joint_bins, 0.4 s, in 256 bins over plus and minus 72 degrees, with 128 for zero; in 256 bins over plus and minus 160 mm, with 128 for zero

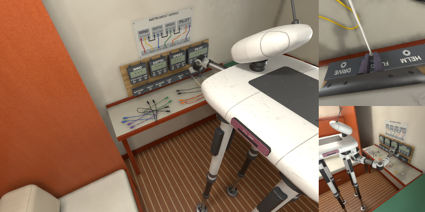R joints 65 82 -80 93 69 -74 26, 867 -183 872, 50 0 -87, -1 100 0, 12. Torso joints 567. Base. Camera -188 524 1705, 69 -24 -68, -42 -90 -11

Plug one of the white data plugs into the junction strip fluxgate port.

126 128 128 124 128 129 127 0 128 128 128 128
